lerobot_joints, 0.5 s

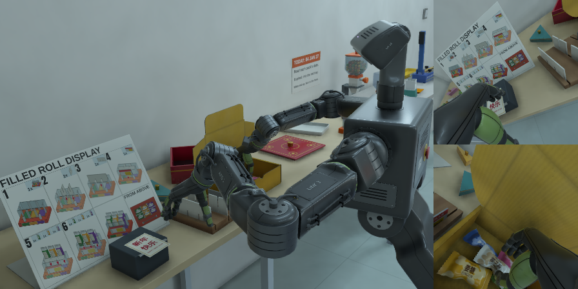R joints 80 39 -90 104 44 -77 80, 543 -148 63, 0 1 -100, 99 -16 0, 38, tips 15 20 124, 21 73 125, 4 73 125, -12 73 122, -27 76 109. L joints 64 80 -59 125 64 -70 47, 440 330 147, 0 -1 -100, -100 -1 0, 96, tips 15 12 123, 21 -106 124, 4 -106 125, -13 -107 122, -28 -104 102. Torso joints 391. Base. Camera -206 1211 740, 50 -80 -34, -86 -52 -5
{"right_j1.pos": 80.1, "right_j2.pos": 39.4, "right_j3.pos": -90.2, "right_j4.pos": 104.1, "right_j5.pos": 44.4, "right_j6.pos": -76.6, "right_j7.pos": 80.3, "right_grip.pos": 39, "right_thumb_x.pos": 14.6, "right_thumb_y.pos": 20.1, "right_thumb_z.pos": 124.1, "right_index_x.pos": 21.0, "right_index_y.pos": 72.9, "right_index_z.pos": 125.4, "right_middle_x.pos": 4.1, "right_middle_y.pos": 72.7, "right_middle_z.pos": 125.0, "right_ring_x.pos": -12.3, "right_ring_y.pos": 73.0, "right_ring_z.pos": 121.8, "right_little_x.pos": -27.4, "right_little_y.pos": 75.5, "right_little_z.pos": 109.1, "left_j1.pos": 64.1, "left_j2.pos": 80.4, "left_j3.pos": -58.9, "left_j4.pos": 124.8, "left_j5.pos": 63.8, "left_j6.pos": -69.9, "left_j7.pos": 46.8, "left_grip.pos": 100, "left_thumb_x.pos": 15.0, "left_thumb_y.pos": 12.0, "left_thumb_z.pos": 123.1, "left_index_x.pos": 21.1, "left_index_y.pos": -105.7, "left_index_z.pos": 124.2, "left_middle_x.pos": 4.0, "left_middle_y.pos": -106.2, "left_middle_z.pos": 125.3, "left_ring_x.pos": -12.6, "left_ring_y.pos": -106.9, "left_ring_z.pos": 121.5, "left_little_x.pos": -28.2, "left_little_y.pos": -104.4, "left_little_z.pos": 102.2, "t1.pos": 390.9, "forward.pos": 0.0, "left.pos": 0.0, "turn_left.pos": 0.0}

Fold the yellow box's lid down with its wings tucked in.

{"right_j1.pos": 89.4, "right_j2.pos": 52.1, "right_j3.pos": -83.6, "right_j4.pos": 112.8, "right_j5.pos": 58.2, "right_j6.pos": -79.0, "right_j7.pos": 73.0, "right_grip.pos": 39, "right_thumb_x.pos": 14.6, "right_thumb_y.pos": 20.2, "right_thumb_z.pos": 124.1, "right_index_x.pos": 21.0, "right_index_y.pos": 73.0, "right_index_z.pos": 125.4, "right_middle_x.pos": 4.2, "right_middle_y.pos": 72.7, "right_middle_z.pos": 124.9, "right_ring_x.pos": -12.2, "right_ring_y.pos": 73.8, "right_ring_z.pos": 122.0, "right_little_x.pos": -27.1, "right_little_y.pos": 75.0, "right_little_z.pos": 108.9, "left_j1.pos": 64.1, "left_j2.pos": 80.4, "left_j3.pos": -58.9, "left_j4.pos": 124.8, "left_j5.pos": 63.7, "left_j6.pos": -70.0, "left_j7.pos": 46.9, "left_grip.pos": 100, "left_thumb_x.pos": 15.0, "left_thumb_y.pos": 12.0, "left_thumb_z.pos": 123.1, "left_index_x.pos": 21.1, "left_index_y.pos": -105.6, "left_index_z.pos": 124.2, "left_middle_x.pos": 4.0, "left_middle_y.pos": -106.2, "left_middle_z.pos": 125.3, "left_ring_x.pos": -12.6, "left_ring_y.pos": -106.9, "left_ring_z.pos": 121.5, "left_little_x.pos": -28.2, "left_little_y.pos": -104.4, "left_little_z.pos": 102.2, "t1.pos": 391.1, "forward.pos": 0.0, "left.pos": 0.1, "turn_left.pos": 0.0}
